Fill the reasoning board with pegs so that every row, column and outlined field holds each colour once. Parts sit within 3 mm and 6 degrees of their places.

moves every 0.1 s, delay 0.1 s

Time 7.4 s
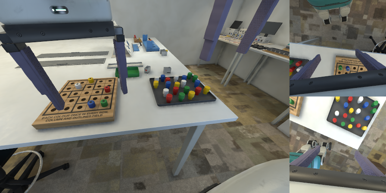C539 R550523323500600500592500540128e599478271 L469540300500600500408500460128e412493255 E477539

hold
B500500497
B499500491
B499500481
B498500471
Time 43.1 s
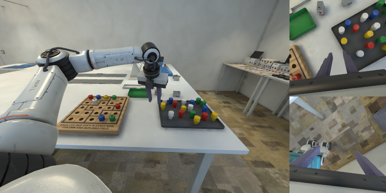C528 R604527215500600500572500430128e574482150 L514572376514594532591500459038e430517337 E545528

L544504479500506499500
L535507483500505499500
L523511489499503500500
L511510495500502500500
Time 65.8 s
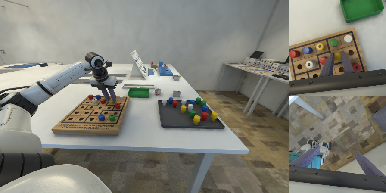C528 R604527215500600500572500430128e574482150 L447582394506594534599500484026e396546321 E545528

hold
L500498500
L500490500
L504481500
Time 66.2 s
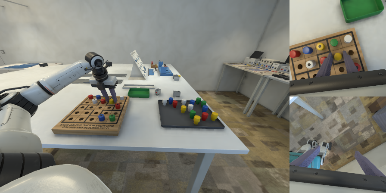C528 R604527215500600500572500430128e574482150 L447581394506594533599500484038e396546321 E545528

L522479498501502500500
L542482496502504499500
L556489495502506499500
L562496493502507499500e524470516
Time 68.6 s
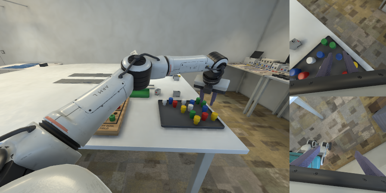C528 R604527215500600500572500430128e574482150 L584576380531587538577500436038e492520330 E545528

L500500501
hold
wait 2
L500509500
L500518499
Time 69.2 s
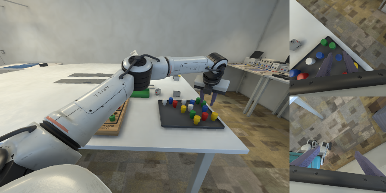C528 R604527215500600500572500430128e574482150 L584576380532587538577500436038e492520330 E545528

L500520500
L500514500
L500507500
hold
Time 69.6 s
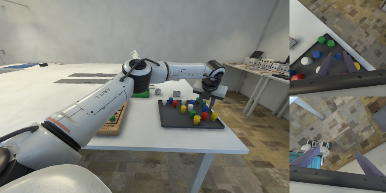C528 R604527215500600500572500430128e574482150 L584583380531587538577500436038e492523331 E545528

hold
hold
L500500500500500499479
Le499496500
hold
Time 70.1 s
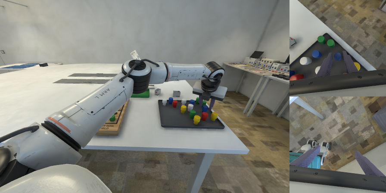C528 R604527215500600500572500430128e574482150 L584584380532586538577499436027e491523331 E545528

hold
hold
hold
L500495500
L500486500
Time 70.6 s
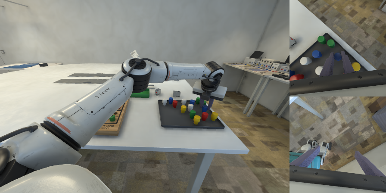C528 R604527215500600500572500430128e574482150 L584584380532587538577500436026e491522331 E545528

L495474500
L487462501500499500500
L472462503500497500500
L455474505500495501500
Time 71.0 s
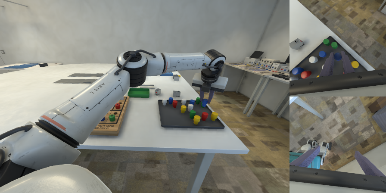C528 R604527215500600500572500430128e574482150 L581571380532586539578499437026e489518331 E545528

L443487508500494501500
L439496508499494500500
L438500507499494500500
L437501508499493501500
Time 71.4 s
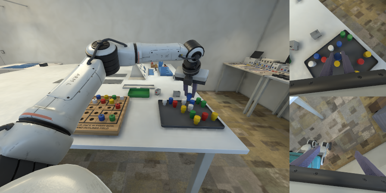C528 R604527215500600500572500430128e574482150 L553566384528586542583499445026e461511338 E545528

L438501508499493501500e447500502
L438501508499493501500
L438501507500493501500
L438501507500493501500
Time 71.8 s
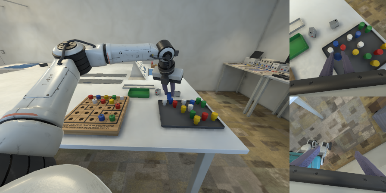C528 R604527215500600500572500430128e574482150 L529566386524586544588499453026e443512338 E545528

L438501508499493501500
L437501508499493501500
L437501508500493501500
L438501508500493501500
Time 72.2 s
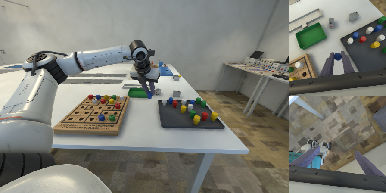C528 R604527215500600500572500430128e574482150 L502566389520586546592499462026e421520335 E545528

L438500508500493501500
L438501508500493501500
L442502507500494501500
L448504506500495501500
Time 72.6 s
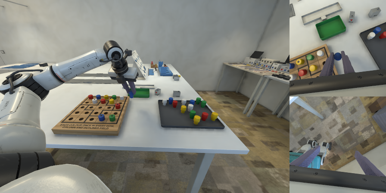C528 R604527215500600500572500430128e574482150 L476566392515586548596499471026e405533328 E545528

L460506505500496501500
L475509504500497501500
L488508502
L495504501500499500500
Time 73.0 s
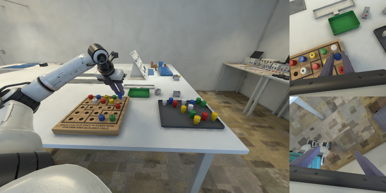C528 R604527215500600500572500430128e574482150 L461569394512586549597500476026e398543323 E545528

hold
hold
L501500500
hold
L500501500
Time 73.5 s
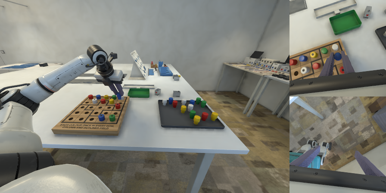C528 R604527215500600500572500430128e574482150 L460570394512586549597500476026e397544322 E545528

L500507500
L500513499
L500514499
L500512500
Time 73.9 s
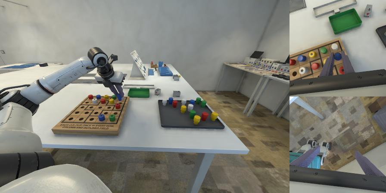C528 R604527215500600500572500430128e574482150 L461573394512587549597500476026e396545322 E545528

L500509500
L500507500
L500507500e501506499
L500508500
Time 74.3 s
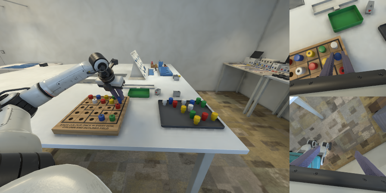C528 R604527215500600500572500430128e574482150 L460577394512586549597500476026e395546321 E545528

L500509500
L500511500
L500506500
L500502500
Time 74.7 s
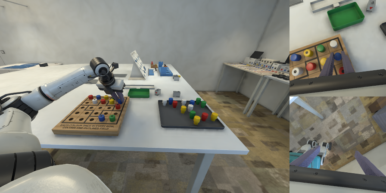C528 R604527215500600500572500430128e574482150 L461581394512586549597500476026e395549320 E545528

hold
hold
L500500500500500500512
hold
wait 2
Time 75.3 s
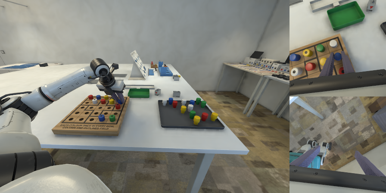C528 R604527215500600500572500430128e574482150 L461582394512586549597500476029e395549320 E545528

hold
hold
L500495500
L500485500
L510479499499501501500
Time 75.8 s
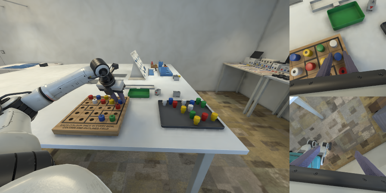C528 R604527215500600500572500430128e574482150 L461581394512586549597500476038e395549320 E545528

L528479496498503501500
L544484493498505501500
L551492492498506501500
L554498491498507501500
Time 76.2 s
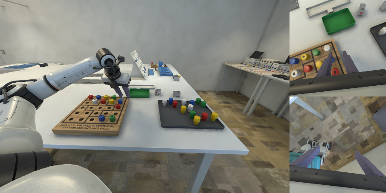C528 R604527215500600500572500430128e574482150 L471573393513588546596500472038e401538326 E545528

L554500491497507501500
L554500492497507501500
L554500492498507500500e540472513
L554500491498507500500e541475510
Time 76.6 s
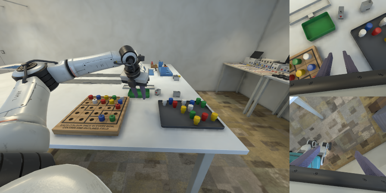C528 R604527215500600500572500430128e574482150 L495572389515590541593501463038e416524334 E545528

L553500492497506501500e543479509
L553500492497507501500e546484508
L554500492498507500500e545487505
L554500491498507500500
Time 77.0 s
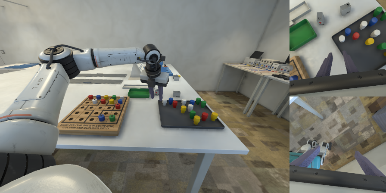C528 R604527215500600500572500430128e574482150 L521572385518592535588501452038e440513338 E545528

L553500491498507501500
L551502492498506501500
L548505493498506500500
L539508494498505500500
